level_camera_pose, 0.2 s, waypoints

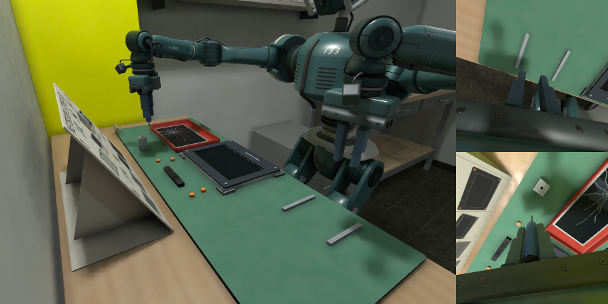R -250 236 814, 1 100 0, 14 0 99, 17. L 231 211 452, 0 100 0, -65 0 76, 22. Base. Camera 392, 1 41 91, 100 -2 0
R438559453501600500514500599017 L558553363500600500435500576022 B500500500

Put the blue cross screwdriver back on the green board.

R431559460501600501501499600000
